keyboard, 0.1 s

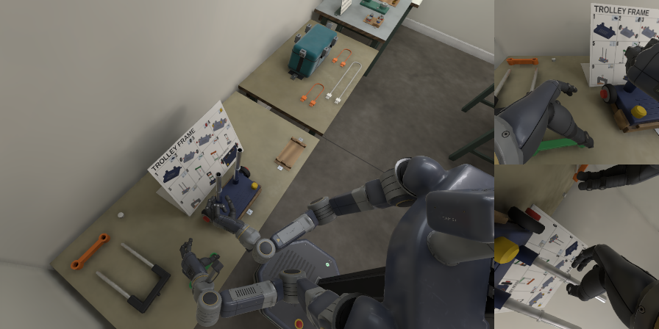R -15 825 314, -19 4 98, -98 -1 -19, 34, tips 15 22 125, 24 71 125, 6 72 125, -10 40 66, -22 39 60. L -70 923 155, 27 77 58, 90 0 -43, 96, tips 15 12 123, 24 -105 124, 6 -106 125, -10 -40 66, -22 -39 60. Base. Camera 1016, 9 87 49, 99 -10 0

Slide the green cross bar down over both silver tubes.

R> d4 w1 k1 j1 L> s2 k1 j1 thumb 0 -2 1 index 1 4 1 middle 0 2 0
